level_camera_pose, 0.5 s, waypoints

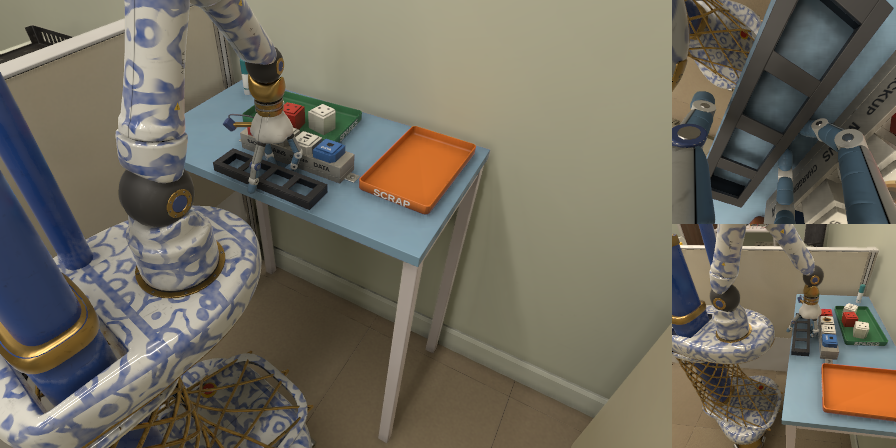R -139 632 883, 0 100 1, 52 -1 86, 79, tips 0 -89 144, 21 15 147, -22 15 146. Base. Camera 1527, 0 67 74, 100 0 0
R465658471500600501552499586079t500500500i500500500m500500500 B500500500

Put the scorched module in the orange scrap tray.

R466641473500600501552499586077t500503502i501499500m500498500
